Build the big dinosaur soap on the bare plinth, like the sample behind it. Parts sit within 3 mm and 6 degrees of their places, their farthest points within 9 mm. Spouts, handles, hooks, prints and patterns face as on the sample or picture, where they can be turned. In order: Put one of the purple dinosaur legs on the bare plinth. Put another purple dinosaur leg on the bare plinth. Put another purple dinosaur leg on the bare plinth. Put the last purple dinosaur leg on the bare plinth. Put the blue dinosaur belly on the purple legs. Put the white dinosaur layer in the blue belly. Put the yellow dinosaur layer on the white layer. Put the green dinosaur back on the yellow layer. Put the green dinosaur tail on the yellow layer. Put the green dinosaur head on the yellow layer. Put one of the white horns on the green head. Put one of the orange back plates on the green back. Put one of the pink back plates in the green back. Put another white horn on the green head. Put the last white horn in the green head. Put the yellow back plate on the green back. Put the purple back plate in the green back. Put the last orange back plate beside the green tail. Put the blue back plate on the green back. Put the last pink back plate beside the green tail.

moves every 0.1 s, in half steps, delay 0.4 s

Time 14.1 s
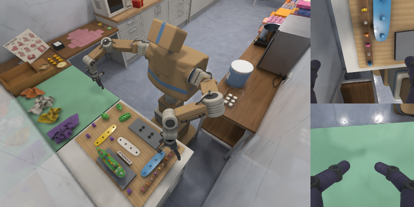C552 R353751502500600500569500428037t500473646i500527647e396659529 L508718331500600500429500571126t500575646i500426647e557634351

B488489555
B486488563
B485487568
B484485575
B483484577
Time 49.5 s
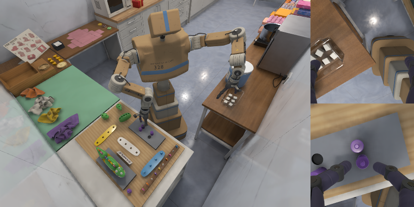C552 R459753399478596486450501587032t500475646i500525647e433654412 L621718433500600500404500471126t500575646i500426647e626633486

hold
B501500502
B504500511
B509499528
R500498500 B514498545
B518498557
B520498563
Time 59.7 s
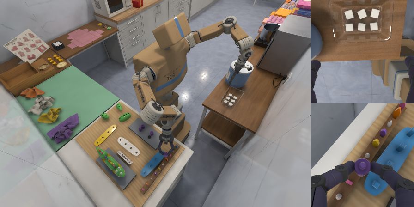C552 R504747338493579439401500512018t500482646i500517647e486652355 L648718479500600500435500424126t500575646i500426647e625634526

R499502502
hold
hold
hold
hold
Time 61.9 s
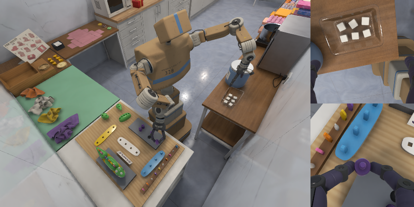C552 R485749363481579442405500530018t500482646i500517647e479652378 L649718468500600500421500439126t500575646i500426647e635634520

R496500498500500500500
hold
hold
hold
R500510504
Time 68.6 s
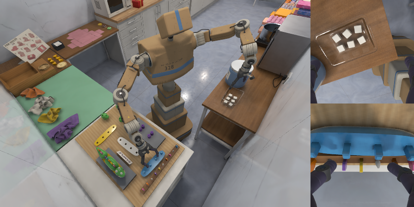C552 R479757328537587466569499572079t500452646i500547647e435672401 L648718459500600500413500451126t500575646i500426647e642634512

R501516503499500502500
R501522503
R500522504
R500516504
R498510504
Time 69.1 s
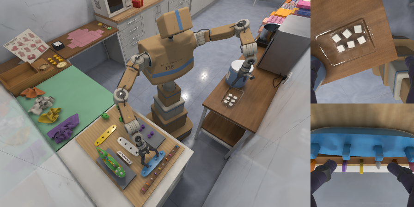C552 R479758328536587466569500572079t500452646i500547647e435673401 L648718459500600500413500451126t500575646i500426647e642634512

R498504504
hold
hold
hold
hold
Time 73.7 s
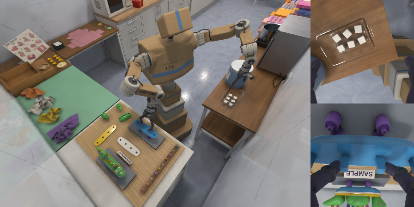C552 R466744387469587462577499436061t500461646i500539646e454647398 L648718460500600500413500451126t500575646i500426647e642634512

R499496502
hold
hold
hold
R499498502
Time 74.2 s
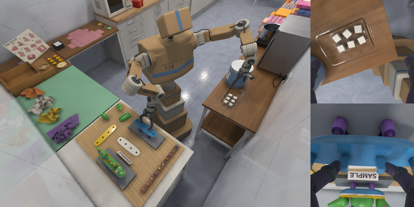C552 R466745389468587463576501435061t500461646i500539646e458646398 L648718460500600500413500451126t500575646i500426647e642634512

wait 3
R499498502
R497500503
R497504503
R498504504
R499504502
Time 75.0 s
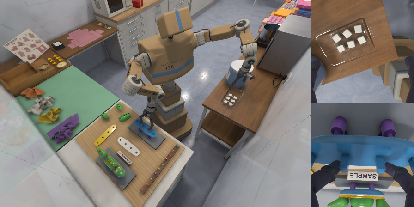C552 R466745389467587463576501435061t500461646i500539646e458646398 L648718460500600500413500451126t500575646i500426647e642634512

R499504502499500497500
R499506502
R498506504
R498508504
R498508504
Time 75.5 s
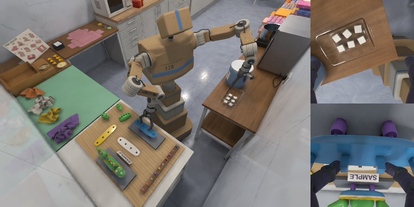C552 R465747389467587463576501435061t500461646i500539646e458647398 L648718460500600500413500451126t500575646i500426647e642634512

R499508502
R499508502
R499508502
R499496502
hold
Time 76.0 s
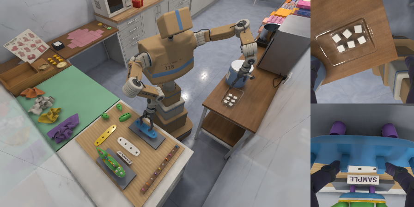C552 R465749389468587463576500435061t500461646i500539646e458650397 L648718460500600500413500451126t500575646i500426647e642634512

hold
hold
hold
hold
R499498502t500524495i500465491
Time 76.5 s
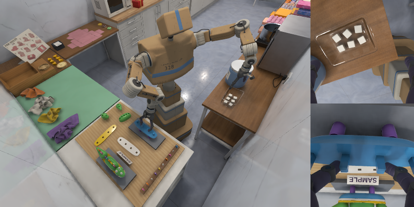C552 R465750389468587463576500435061t500461646i500539646e458650397 L648718460500600500413500451126t500575646i500426647e642634512

Rt500509499i500486498
Rt500499500i500501500
Rt500497500i500503500
Rt500496500i500504500
Rt500494500i500506500
Ri500504500
R498498504t500497500
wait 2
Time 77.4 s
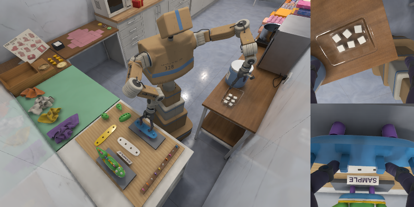C552 R466750389468587463576500435069t500457646i500543646e458650397 L648718460500600500413500451126t500575646i500426647e642634512

hold
R499482502t500503500i500496500
R499464502t500512500i500482499
R499450502t500505500i500493500e494456510
R497448503t500516498i500479497e493452512
R486464492501496503500t500497500i500506500
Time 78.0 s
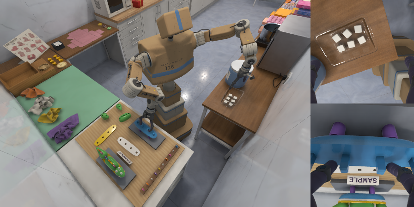C552 R465750389468587463576500435076t500453646i500546646e458650397 L648718460500600500413500451126t500575646i500426647e642634512

R473488482506490502500i500508501
R460510471517474505500t500492501
R454522466527456507500
R454528466532442507500e389538521
R455528466532436507500e396550526
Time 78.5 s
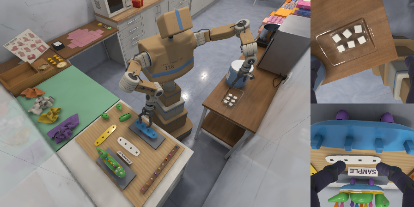C552 R464740388469587462578501437052t500464645i500532646e455641399 L648718460500600500413500451126t500575646i500426647e642633512

R458528470531434504500e410556530
R458530470531430504500e427552530
R457530469530428501500e443546528
R461530469527430498500e461538521
R461528469523430497500e478528512
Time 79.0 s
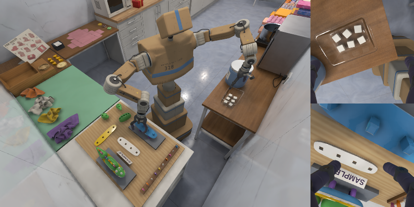C552 R453747379478594474596517478065t500458646i500541647e429648404 L648718460500600500413500451126t500575646i500426647e642634512

R460530471522430494500e492524503
R460530471520428493500e504520495 Le500504496
R459530468517432490500
R459530468512446492500
R462528471507464494500
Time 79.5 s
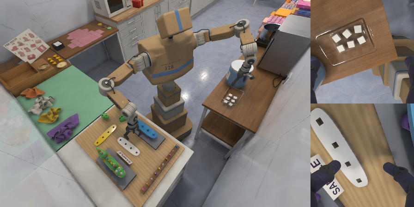C552 R443756371491599489590513542065t500458646i500541647e415659410 L648718459500600500413500451126t500575646i500426647e642634512

R473518480503482499500
R482510491500494500500
hold
R497498501
hold
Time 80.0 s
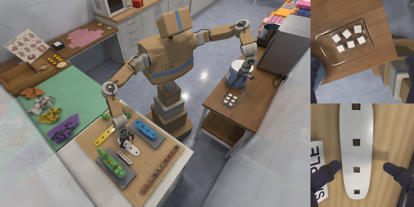C552 R432764363500600500561500579065t500458646i500541647e419664408 L648718459500600500413500451126t500575646i500426647e642634512

hold
hold
hold
R503494503
hold
hold
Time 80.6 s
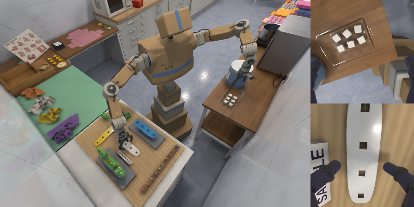C552 R431765361500600500560500580065t500458646i500541647e421665407 L648718459500600500413500451126t500575646i500426647e642634512

hold
R501504503
R501512503
R501516503
R500516504
R501512503
R501508503
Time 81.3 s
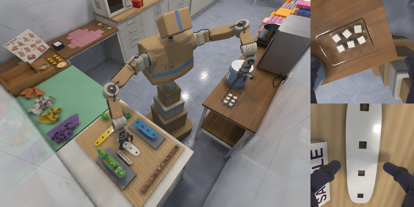C552 R431766361500600500560500580065t500458646i500541647e421665407 L648718459500600500413500451126t500575646i500426647e642634512

hold
hold
R500496504
hold
hold
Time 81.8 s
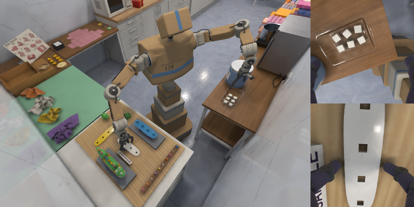C552 R431770361500600500560500580065t500458646i500541647e422668406 L648718459500600500413500451126t500575646i500426647e642634512

R501500503
R501502503
R501504503
R500504504
R501496503
hold
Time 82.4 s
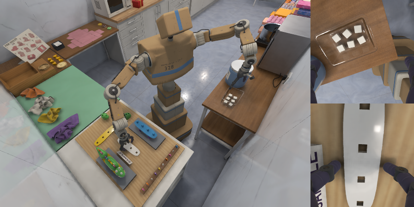C552 R431771361500600500560500580065t500458646i500541647e422668406 L648718459500600500413500451126t500575646i500426647e642634512

R499496502
hold
hold
hold
Rt500505500i500495500
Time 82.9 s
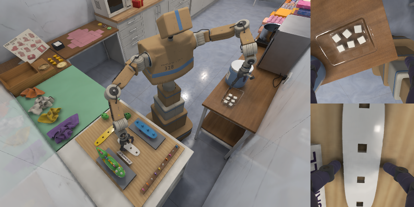C552 R432771361500600500560500580065t500458646i500541647e423668406 L648718459500600500413500451126t500575646i500426647e642634512

hold
Rt500505500
Rt500505500i500495500
Rt500501500i500495500
Rt500499500i500495500
Rt500507499i500491499
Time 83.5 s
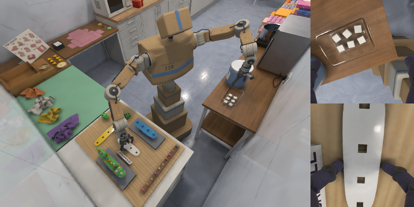C552 R431771361500600500560500580059t500462646i500538647e423668406 L648718459500600500413500451126t500575646i500426647e642634512

Rt500519495i500475493
Rt500529491i500461485
Rt500529490i500459483
Rt500525493i500464487
Rt500522493
Ri500467488
Rt500523492i500465486
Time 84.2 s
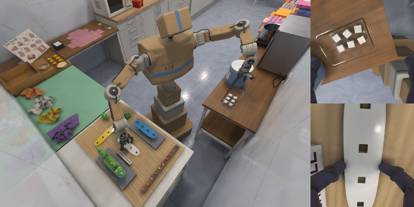C552 R431771361500600500560500580047t500468645i500532646e422668406 L648718459500600500413500451126t500575646i500426647e642634512

hold
R498498504t500525491i500463485
R498480504i500462484
R501458503t500526490
R509430504
R518414508
R537412509500498500500
R558420511502496501500
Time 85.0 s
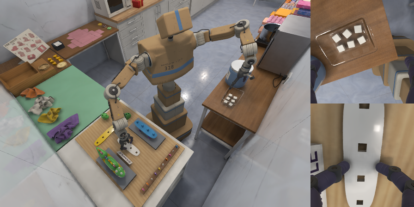C552 R431769362500600500560500580039t500473645i500528646e422667406 L648718459500600500413500451126t500575646i500426647e642634512

R585432515502494501500
R601450518502492501500
R613466521500492500500
R616478522500492500500
R616482522500492500500e576482469
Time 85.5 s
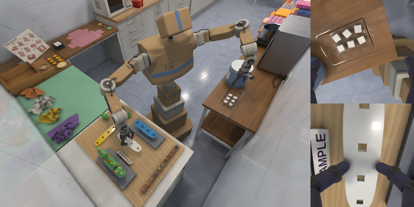C552 R439750363500600499559500580039t500473645i500528646e418659408 L648718460500600500413500451126t500575646i500426647e642634512

R616484522501492498500e583472472
R618482523501492498500e591474475
R614482523501494498500e591486479
R615482521500494500500e593490484
R615484521500494500500e600494489
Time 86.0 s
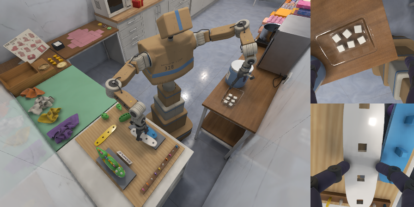C552 R467742367499600499554501584039t500473645i500528646e431654402 L648718459500600500413500451126t500575646i500426647e642634512

R608488521501494498500e601498496
R603490519501494498500
R580496516
R557502513
R534506507
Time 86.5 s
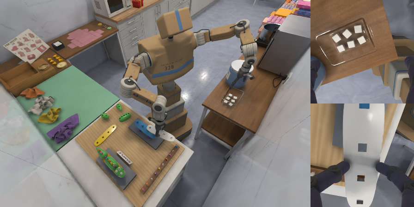C552 R498738372499600500549501587039t500473645i500528646e454649397 L648718460500600500413500451126t500575646i500426647e642634512

R516506504
R503504503
hold
hold
hold
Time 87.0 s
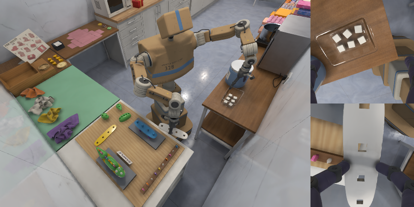C552 R518739375500600500546500589039t500473645i500528646e472650398 L648718460500600500413500451126t500575646i500426647e642634512

hold
hold
R494498500
hold
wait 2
B499499498
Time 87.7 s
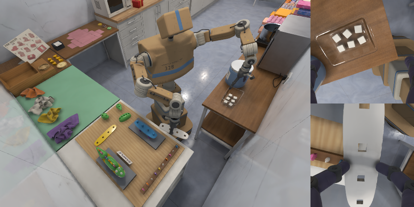C552 R518740376500600500546500589039t500473645i500528646e473651398 L648718460500600500413500451126t500575646i500426647e642634512

B493494488
B483485470
B474476454
B467471443
B466470441
B471475450
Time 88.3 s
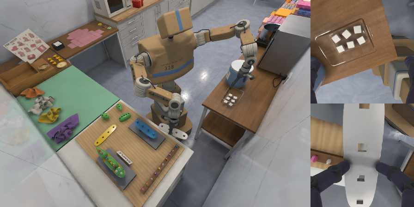C552 R516740376500600500547500588039t500473645i500528646e470651399 L647718458499600500412500452126t500575646i500426647e641634511

B479482464
B490491483
hold
hold
hold
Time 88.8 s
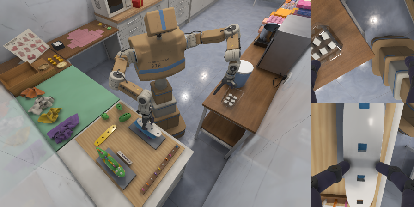C552 R470740386501600500563500578039t500473645i500528646e431651417 L614717443500600500405500469126t500575646i500426647e621634496

hold
hold
hold
hold
L499498502
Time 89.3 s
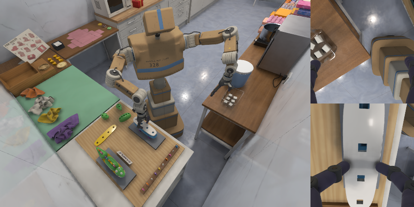C552 R465740388500600500565500576039t500473645i500528646e426651421 L611718440500600500404500471126t500575646i500426647e617634493

R501500503
R500504504
R501508503499498497500
R501508503
R501506503
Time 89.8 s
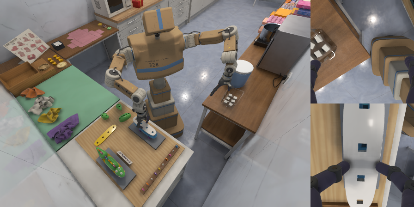C552 R465740388500600500565500576039t500473645i500528646e426651421 L611718441500600500404500471126t500575646i500426647e617634493

R501506503
R499508502
R498508504
R498508504
R498508504
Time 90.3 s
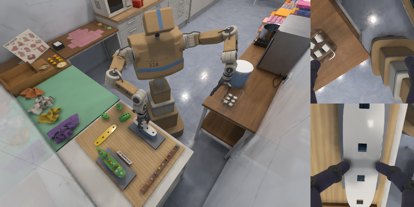C552 R465742388501600500564500577039t500473645i500528646e426652421 L611718441500600500404500471126t500575646i500426647e617634493

R499508502
R499508502
R498508504
R498508504
R497510503
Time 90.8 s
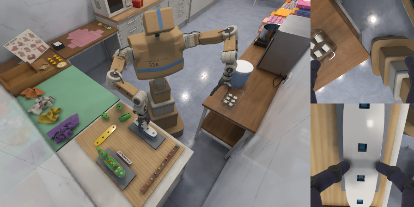C552 R466745388501600500564500577039t500473645i500528646e426655420 L611718441500600500404500471126t500575646i500426647e617634493

R497508501
R499508502
R498508504
R498508504
R498508504
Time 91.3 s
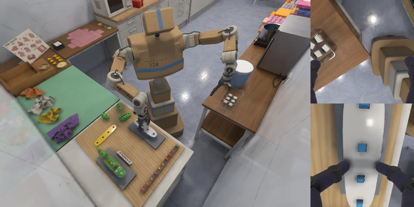C552 R466748388501600500564500577039t500473645i500528646e426656420 L611718441500600500404500471126t500575646i500426647e617634493

hold
hold
R499500502i500462483
R499498502t500517495i500472490
Rt500499500i500494498
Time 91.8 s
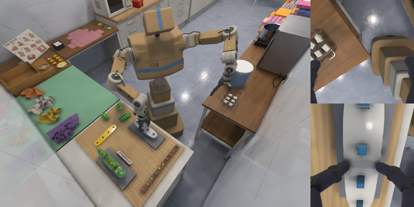C552 R466751388501600500564500577039t500473645i500529646e427658420 L611718441500600500404500471126t500575646i500426647e617634493

Rt500487502i500511501
R499498502t500485501i500514501
R499498502t500485501i500517501
Rt500490500i500507500
R497494503t500499500
R497478503t500502500i500499500
R495460502t500503500
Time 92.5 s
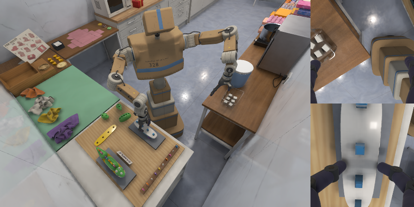C552 R466751388501600500564500577054t500464646i500535647e427658420 L611718441500600500404500471126t500575646i500426647e617634493

R481452503500504500500
R462452504500510500500
R432472502500524500500
R407494500500540500500
R390516500502558501500
